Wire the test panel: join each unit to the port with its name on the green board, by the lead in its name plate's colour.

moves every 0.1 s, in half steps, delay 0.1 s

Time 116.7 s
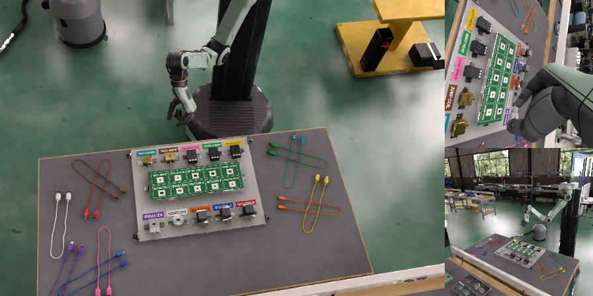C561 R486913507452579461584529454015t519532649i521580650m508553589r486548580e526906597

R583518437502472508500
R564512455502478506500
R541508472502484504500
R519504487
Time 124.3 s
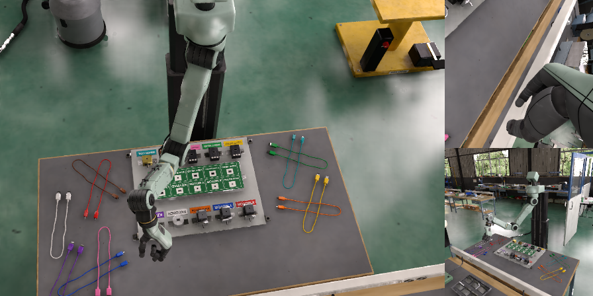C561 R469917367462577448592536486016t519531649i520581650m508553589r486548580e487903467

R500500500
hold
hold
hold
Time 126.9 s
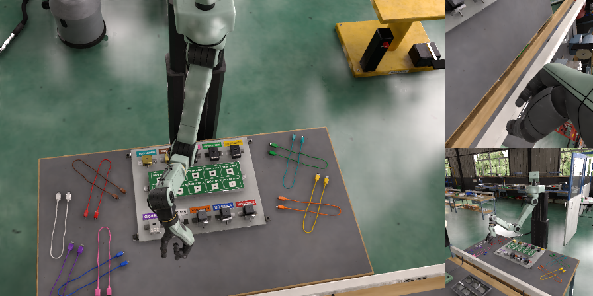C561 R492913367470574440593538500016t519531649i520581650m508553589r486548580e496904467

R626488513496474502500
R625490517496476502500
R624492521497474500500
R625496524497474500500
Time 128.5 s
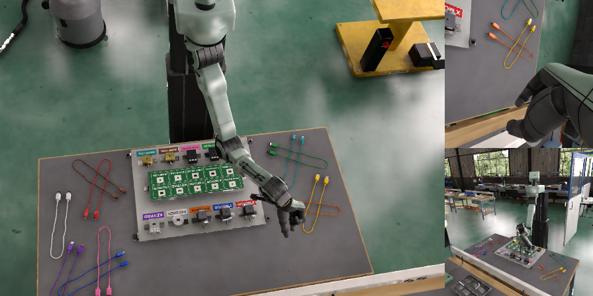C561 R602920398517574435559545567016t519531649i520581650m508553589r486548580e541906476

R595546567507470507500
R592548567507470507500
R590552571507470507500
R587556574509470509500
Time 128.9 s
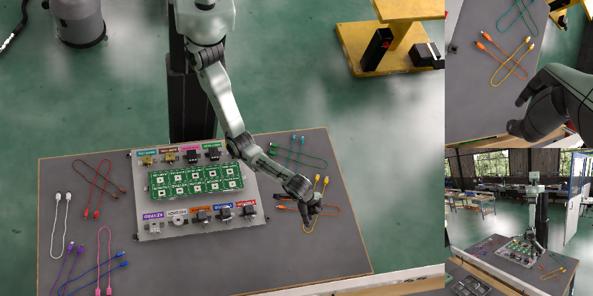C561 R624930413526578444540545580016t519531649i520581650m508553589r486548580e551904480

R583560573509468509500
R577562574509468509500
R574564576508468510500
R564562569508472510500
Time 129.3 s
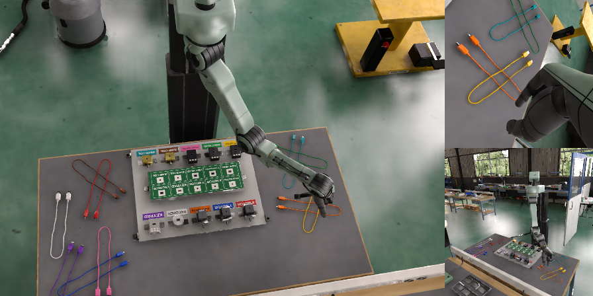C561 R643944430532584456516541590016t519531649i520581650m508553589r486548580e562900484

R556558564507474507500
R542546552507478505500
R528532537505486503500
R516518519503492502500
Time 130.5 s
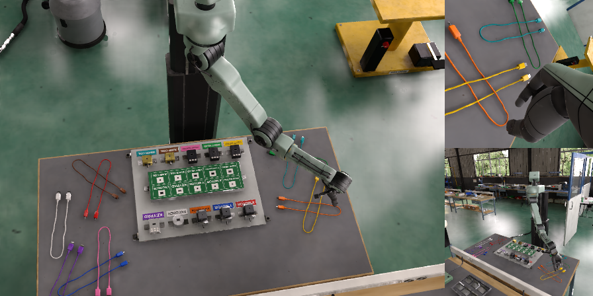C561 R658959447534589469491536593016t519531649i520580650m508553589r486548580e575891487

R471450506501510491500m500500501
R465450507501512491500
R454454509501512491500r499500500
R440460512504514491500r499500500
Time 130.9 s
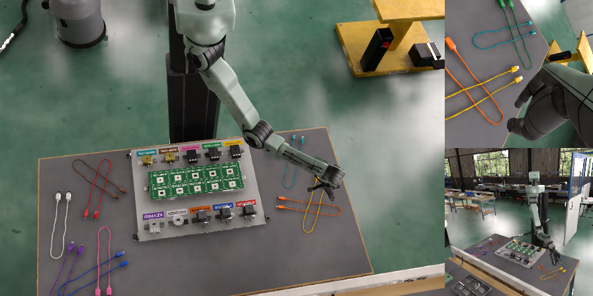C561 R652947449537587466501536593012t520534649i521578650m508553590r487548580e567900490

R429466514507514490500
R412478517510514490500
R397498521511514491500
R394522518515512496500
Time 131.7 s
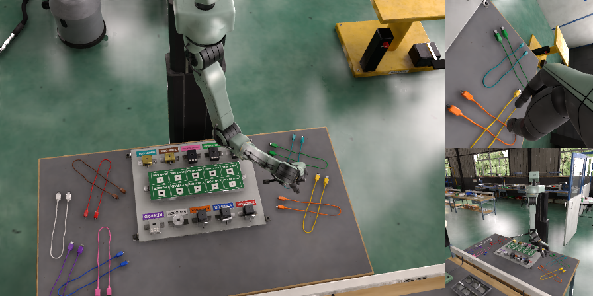C561 R615949456540588475521519596012t520534649i521578650m508553590r486548580e537920500

R467592501523494509500
R481572499519496508500
R491546499511498505500
R497520500505498503500
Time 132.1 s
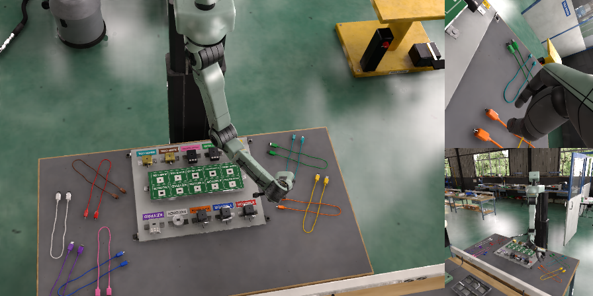C561 R607968457535593492517502599012t520534649i521578650m508553590r486548580e534920499

hold
hold
R500500500
R500502500
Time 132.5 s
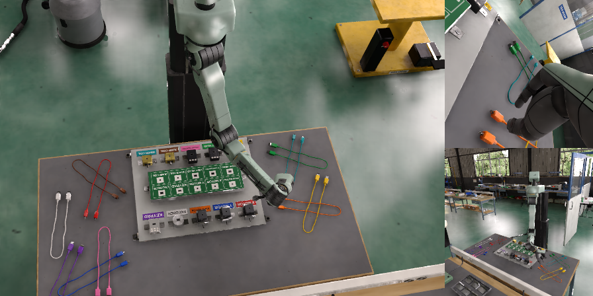C561 R606970457534594495516500599012t520534649i521578650m508553590r486548580e535919498

R501508498
R503514500500498500500
R503524500500496500500
R503534500500494500500
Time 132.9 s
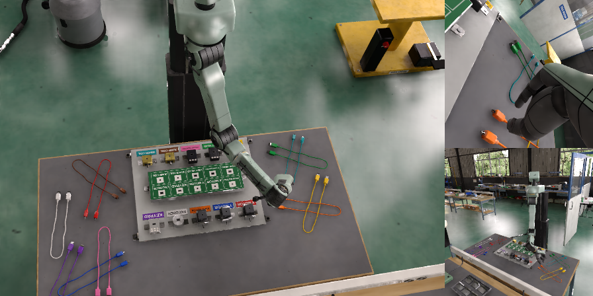C561 R607972457534594495515500599012t520534649i521578650m508553590r486548580e535919497

R503538500
R504536498498496499500
R503528500498496499500
R503520500
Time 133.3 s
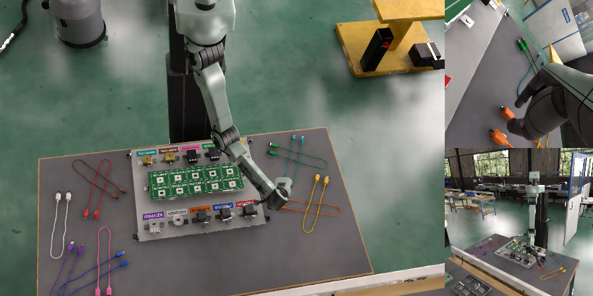C561 R607980457534594496511500599012t520534649i521578650m508553590r486548580e537918496

R501512498
R500506500
hold
R500504500
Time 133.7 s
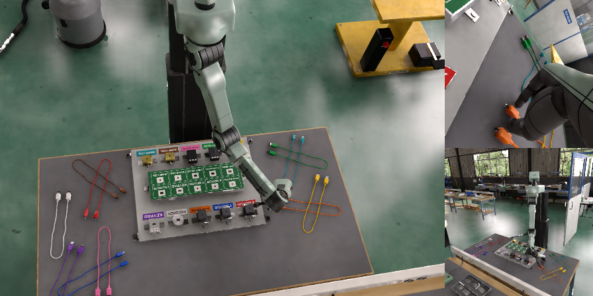C561 R608983457535594496511500599012t520534649i520578650m508553590r486548580e537918495

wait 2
Rt500504500i500496500
Rt500505500i501495500
Rt500505500i501494500
Rt500505500i501493500
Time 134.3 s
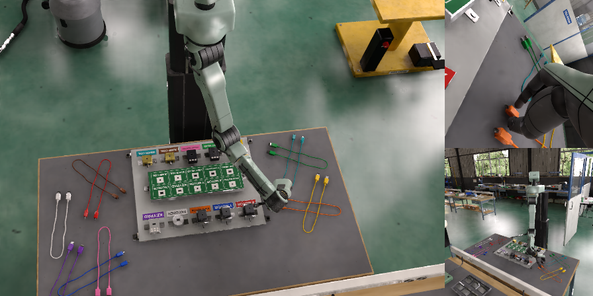C561 R608983457535594496511500599008t520538649i521577651m508553590r486548580e537918495

Rt500505500i501492499
R501506498499500502500t500505500i501491499
Rt499505500i501491499
Rt500502499i501494498m500500499
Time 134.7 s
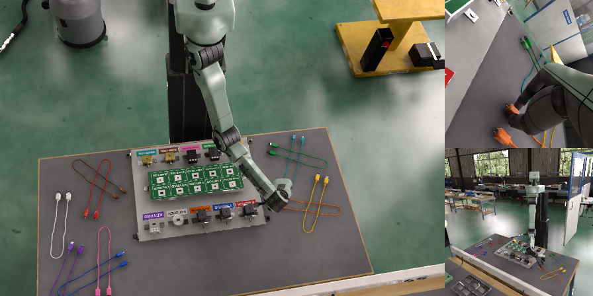C561 R608983457534594497510500599001t520542649i521573651m508553590r486548580e538918495

Rt500503499i501494498m500500497r500500498
Rm500499496r500500497
Rm500500496r500500497
Rt501503499m500500497r500501497
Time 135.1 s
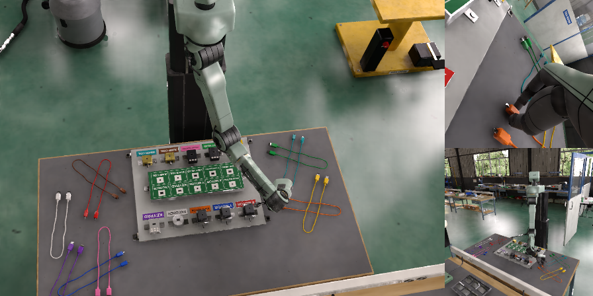C561 R608983457534594497510500599001t519542649i521572651m508552587r486548577e538918495

hold
hold
R500506497499506504500
R501506498501512508500
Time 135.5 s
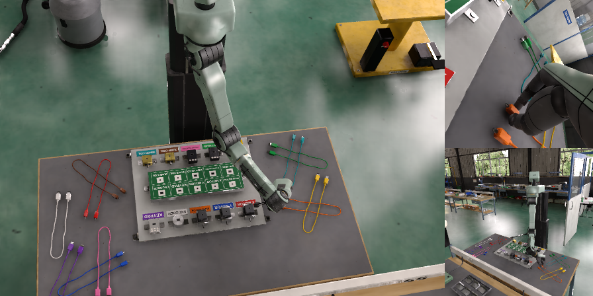C561 R608983457534594496511500599001t520542649i521572651m508553585r486549575e538918495

R503504500502518514500
R506504499502524521500
R506504499504530525500
R506504499506532523500
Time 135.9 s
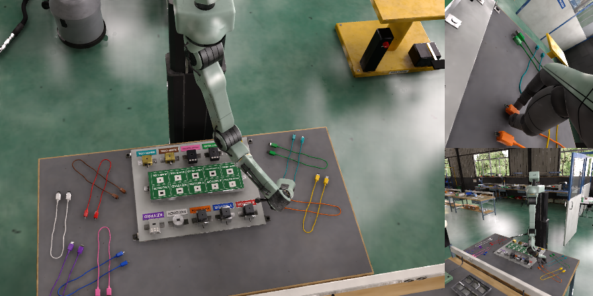C561 R608983457521598495526500597001t520542649i521572651m508553584r486549575e539917495

R505504496508532523500
R506504495510532524500
R506504495511532522500
R505504496512532521500
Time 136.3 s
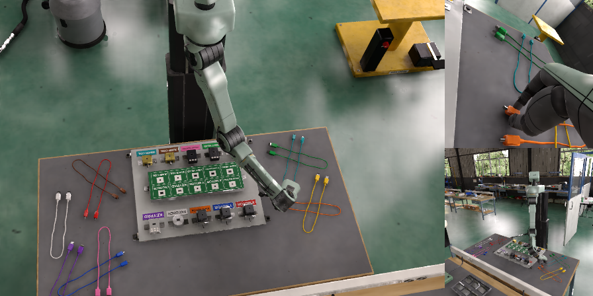C561 R608983457502600499548500588001t520542649i521571651m508553584r486549575e542916493

R503504495513532519500
R503504495515532520500
R503504495516532519500
R502504494517532517500
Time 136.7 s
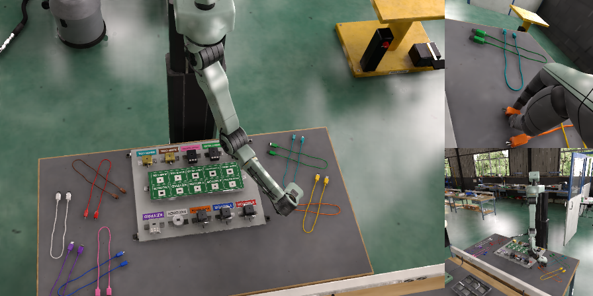C561 R609983457488599512568500573001t519541649i521571651m508553584r486549575e544913489

R501506496519532518500
R499506494520532517500
R498506496520532514500
R498508496522534513500
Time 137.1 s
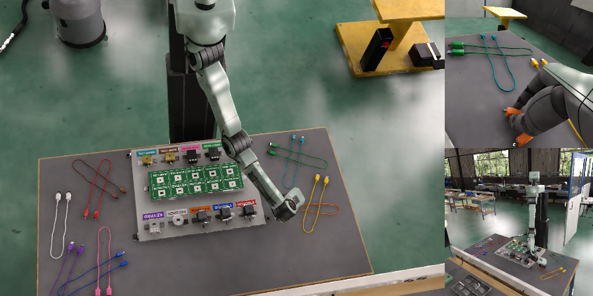C561 R609983456481594529584500555001t518542649i521571651m508553584r486549575e547909484

R496508495524532512500
R495510497523532509500
R494510498524532507500
R494510498524532507500
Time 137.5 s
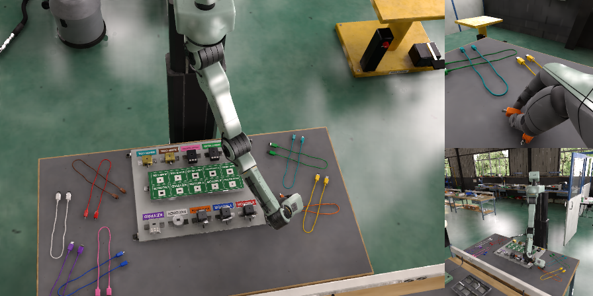C561 R609983455483585549594500533000t519543648i521571651m508553584r486549575e546906479

R494510498524532507500
R494510498524528504500
R494508501518522503500
R496508502512514501500
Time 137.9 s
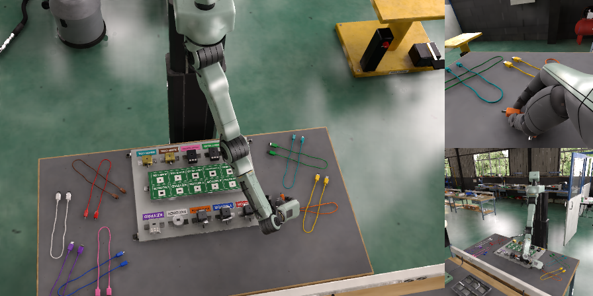C561 R609984455492574566599500512001t520542649i521571651m508553584r486549575e545903474

R496506502506508499500
hold
hold
hold
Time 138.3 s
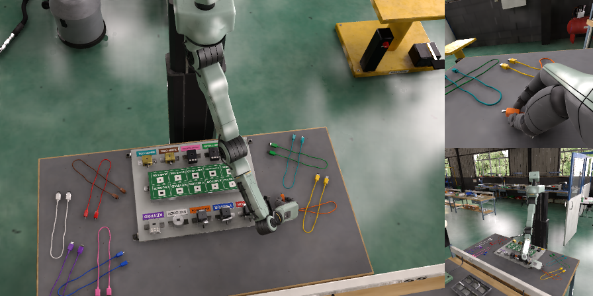C561 R609984455496572569600500507001t521542649i521571651m508553584r486549575e543904474

Rt500507498i501492497m500500499r500500499
Rt500512496i502487495m500500497r500500498
Rt501515495i503484494m500500496r500501497
Rm500500496r500501497
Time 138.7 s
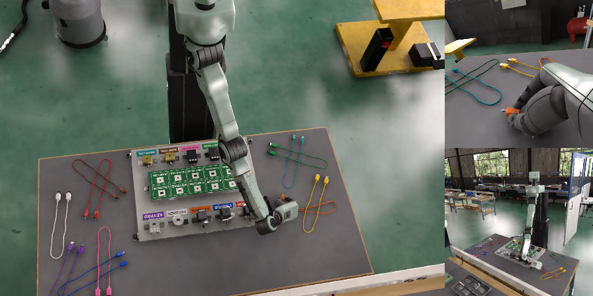C561 R608984455496572569600500507000t521543648i521571650m508553582r486549573e543904474

Rm500500496r500501497
Rm500500497r500501497
Rm500501497r500501497
R499498504
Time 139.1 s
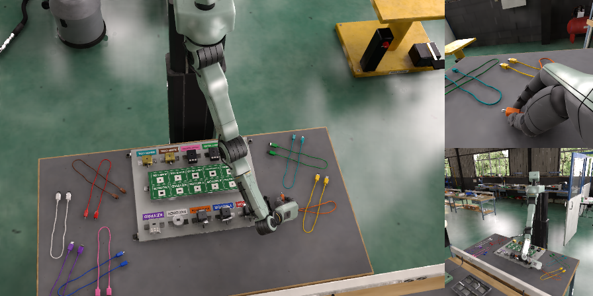C561 R608984455496572569600500507000t521543648i522571650m508553578r486551569e543904474

R499488504
R502468501503504500500t500513496i501486496m500500499r500500499
R501450498504510498500t500508498i501491498
R500438500508514496500t500507498i501492498
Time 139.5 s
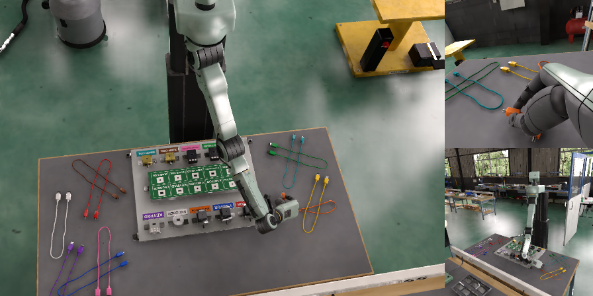C561 R609979455497571570600500504000t521543648i521571651m508554576r486551568e541907477

R502428501511518495500t501509498i502490497
R503420500512522494500t501511497i502488496
R508414499515526493500t501513496i502487496
R513404499519532491500t501514495i502486495
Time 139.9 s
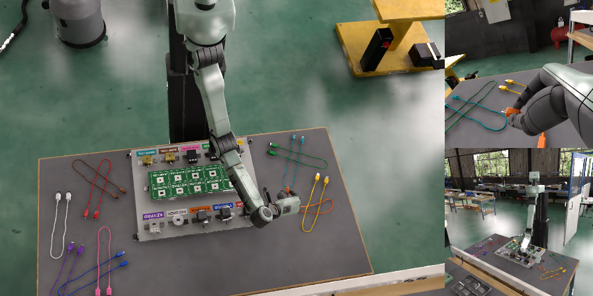C561 R610962455511567574599496489000t520542649i522570651m508554576r486551567e534915486

R517394500520536489500t501516495i502484495
R523386502521538491500
R528382502522540489500
R530382502522540489500i503484494
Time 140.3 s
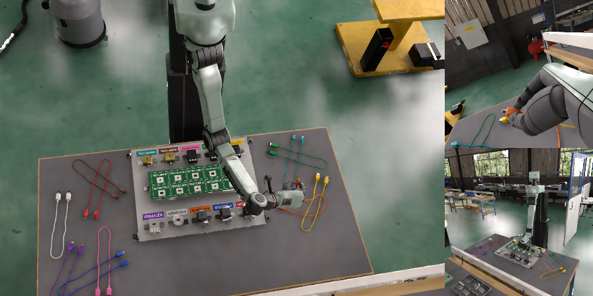C561 R615938455536555576592493461000t520543649i521571651m508554576r486551567e528920496

R532380503522540489500
R534380504521542488500
R534382504521542488500
R531380505521538488500
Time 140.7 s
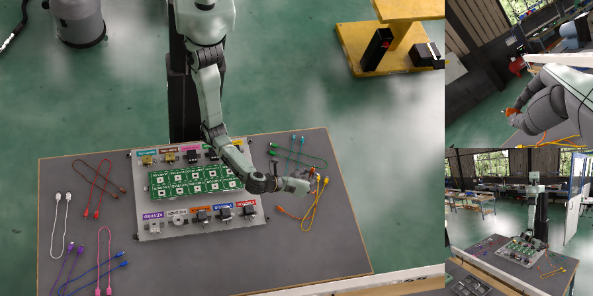C561 R624911456562540567575495434000t520543649i522570650m508554576r486551567e524924504

R528378505518534488500
R527378504514528490500
R523376502509518494500
R517380500505508496500
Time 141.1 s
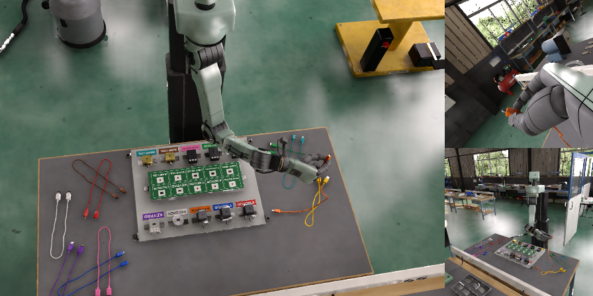C561 R630883456579528555557499418000t520543649i522570650m508554576r486551567e526924506

R510392500
R506416499
R503436500
R500452500
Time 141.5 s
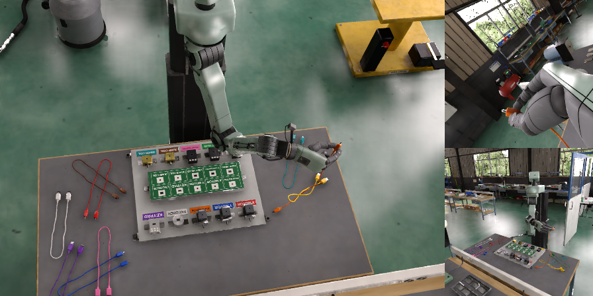C561 R633862456580526553555500417000t520543649i522570650m508554576r486551567e536918495

R499462502
R496464499t502512496i502488496
R488464499t501507498i500493498
R473464496
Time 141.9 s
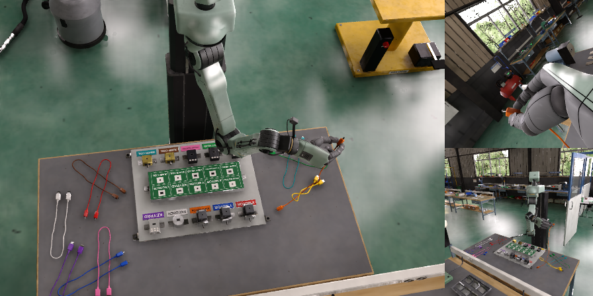C561 R632853456580526553555500417000t521543649i522571651m508554576r486551567e540914489

R456462493m500500501
R443460491r500500501
R438460491t501508497i501491497
R443464491t501510497i502490497
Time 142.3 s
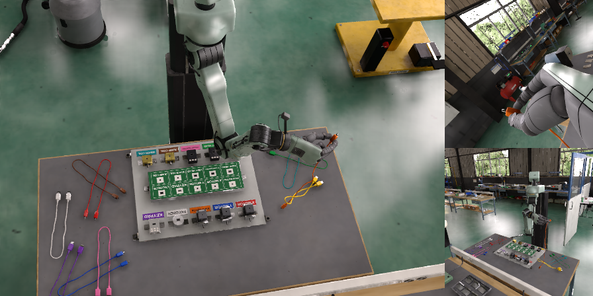C561 R622844454581526553555499417001t521543649i521571651m508554576r486551568e539911483

R455468495t501512496i502488496
R476474503t501513496i502487496m500500499r500500499
R498480510t501510497i501490497
R517480517t501507498i501493498
